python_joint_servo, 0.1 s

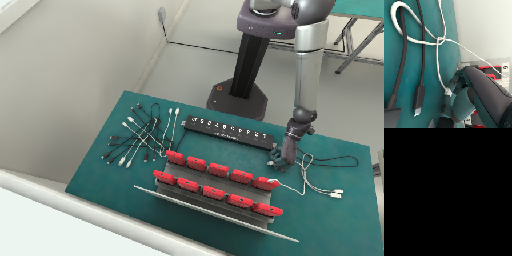R joints -23 75 11 72 59 -42 -88, 690 222 1, 37 -51 -78, 89 45 13, 5, tips 16 32 105, 18 61 108, 6 43 73, -10 40 66, -22 39 59. Torso joints 746. Base. Camera 985 17 754, -41 -21 -89, -35 93 -6
arm.servo_j([-0.399, 1.318, 0.197, 1.265, 1.034, -0.732, -1.533])
arm.gripper.move(0.005)
arm.move_thumb(0.016, 0.032, 0.105)
arm.move_index(0.018, 0.061, 0.108)
arm.move_middle(0.006, 0.043, 0.073)
arm.move_ring(-0.010, 0.040, 0.066)
arm.move_little(-0.022, 0.039, 0.059)
torso.move(0.746)
base.move(0.000, 0.000, 0.000)

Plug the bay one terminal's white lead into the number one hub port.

arm.servo_j([-0.399, 1.322, 0.196, 1.263, 1.031, -0.732, -1.529])
arm.gripper.move(0.000)
arm.move_thumb(0.018, 0.036, 0.105)
arm.move_index(0.019, 0.056, 0.106)
arm.move_middle(0.006, 0.043, 0.071)
arm.move_ring(-0.010, 0.040, 0.063)
arm.move_little(-0.021, 0.039, 0.057)
